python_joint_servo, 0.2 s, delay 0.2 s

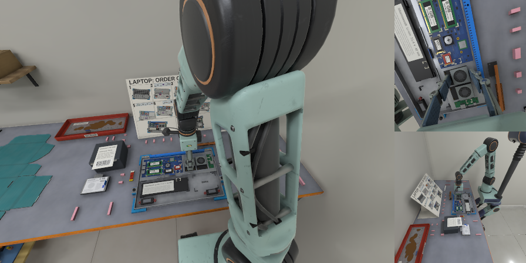R joints -35 16 -21 125 8 41 -82, 392 103 832, 0 0 -100, 100 0 0, 58. Torso joints 243. Base. Camera 1 124 1383, 71 -10 -69, -14 -99 0
arm.servo_j([-0.613, 0.276, -0.369, 2.182, 0.144, 0.708, -1.430])
arm.gripper.move(0.058)
torso.move(0.243)
base.move(0.000, 0.000, 0.000)

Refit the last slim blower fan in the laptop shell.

arm.servo_j([-0.615, 0.267, -0.371, 2.179, 0.138, 0.717, -1.425])
